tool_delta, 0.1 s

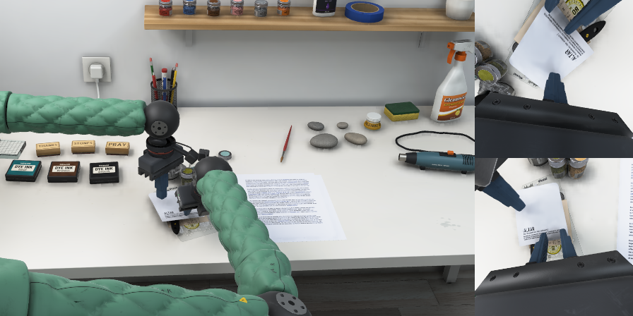R -58 965 1286, -21 82 53, 93 0 37, 25. L -141 960 1339, 0 100 0, -62 0 -79, 0. Camera 1754, 3 54 84, 100 -5 0

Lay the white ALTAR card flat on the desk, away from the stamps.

R500500500500500500500 L500500505500500500500
